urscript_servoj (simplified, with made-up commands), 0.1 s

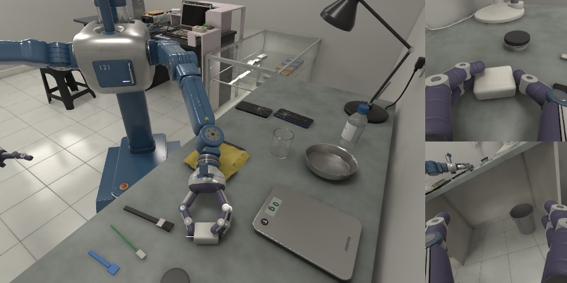R joints 128 60 100 70 -56 -50, 576 -311 755, 69 72 -11, 64 -67 -37, 126, tips 0 -75 146, 12 74 147, -12 74 147. L joints 105 9 38 -84 19 156, 917 272 829, 91 -20 -35, -27 -95 -14, 44, tips 0 31 145, 12 -23 145, -12 -36 147. Torso joints 512. Camera 1218 226 1316, -77 15 -61, 18 98 2
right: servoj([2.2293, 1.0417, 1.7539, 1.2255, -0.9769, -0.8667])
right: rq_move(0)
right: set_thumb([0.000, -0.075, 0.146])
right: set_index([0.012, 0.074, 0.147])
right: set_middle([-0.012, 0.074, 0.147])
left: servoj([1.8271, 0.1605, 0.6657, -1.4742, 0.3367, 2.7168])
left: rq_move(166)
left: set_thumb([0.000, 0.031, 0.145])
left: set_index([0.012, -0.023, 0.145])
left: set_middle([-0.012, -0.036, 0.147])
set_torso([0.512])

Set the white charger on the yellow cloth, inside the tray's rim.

right: servoj([2.2299, 1.0432, 1.7552, 1.2249, -0.9763, -0.8681])
left: servoj([1.8835, 0.1659, 0.7341, -1.4468, 0.3364, 2.6769])
left: rq_move(197)
left: set_thumb([0.000, 0.022, 0.143])
left: set_middle([-0.012, -0.021, 0.145])
